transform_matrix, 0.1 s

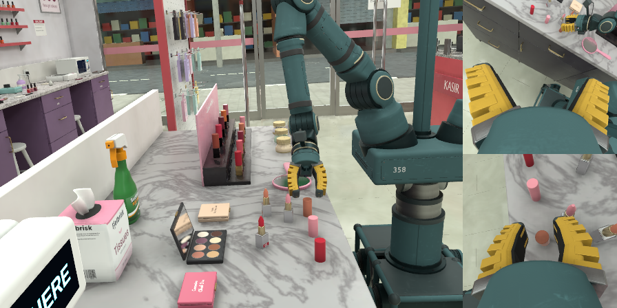R 400 -409 66, 77 -5 -63, -7 -100 0, 37. L 432 10 349, 18 -73 -66, -94 -33 11, 87. Camera 1329 -518 454, -95 -7 -29, -5 100 -7
right matrix: 0.630 -0.070 0.774 0.400 -0.045 -0.998 -0.053 -0.409 0.776 -0.001 -0.631 0.066; gripper: 0.037
left matrix: 0.305 -0.936 0.179 0.432 -0.600 -0.334 -0.727 0.010 0.740 0.114 -0.663 0.349; gripper: 0.087

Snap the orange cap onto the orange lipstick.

right matrix: 0.629 -0.071 0.774 0.400 -0.044 -0.997 -0.055 -0.409 0.776 0.000 -0.631 0.046; gripper: 0.036
left matrix: 0.304 -0.936 0.179 0.432 -0.599 -0.334 -0.727 0.010 0.740 0.114 -0.662 0.349
